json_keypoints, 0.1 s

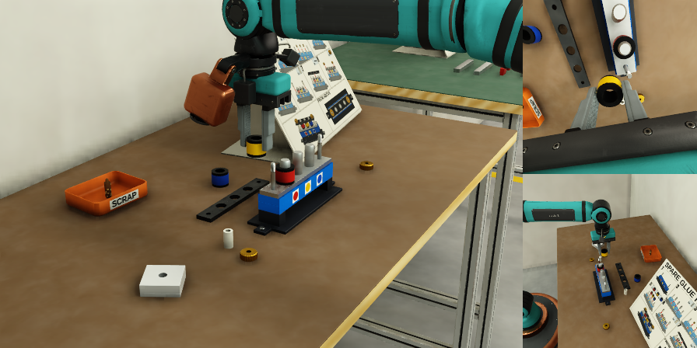R 577 -211 153, 0 1 -100, -97 24 0, 33. Camera 205 878 573, 29 -87 -39, -95 -31 -1
{"arm": {"points": [576.7, -211.9, 273.1, 602.8, -217.3, 153.1, 551.3, -204.8, 153.1]}}

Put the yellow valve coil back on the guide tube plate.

{"arm": {"points": [539.5, -266.2, 273.5, 549.4, -268.5, 153.5, 529.6, -263.7, 153.5]}}
